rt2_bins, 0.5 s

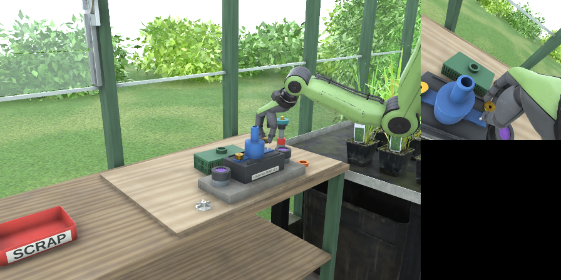R 515 -304 140, 2 3 -100, 84 -54 0, 17, tips 15 30 124, 24 62 125, 6 63 125, -10 41 57. Base. Camera 219 758 486, 40 -86 -31, -91 -42 -2

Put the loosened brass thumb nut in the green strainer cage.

0 207 97 113 128 128 127 250 128 128 128 128 128 128 128 128 128 128 129 127 128 128 128
